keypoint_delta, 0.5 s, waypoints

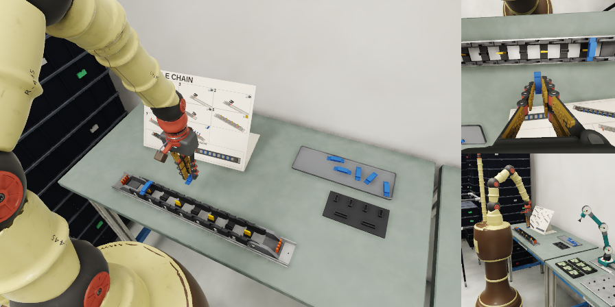R -182 720 558, 2 100 1, -89 1 45, 15. Base. Camera 824, -6 75 66, 100 8 0

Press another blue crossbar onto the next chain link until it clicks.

R397517473489500503504499496
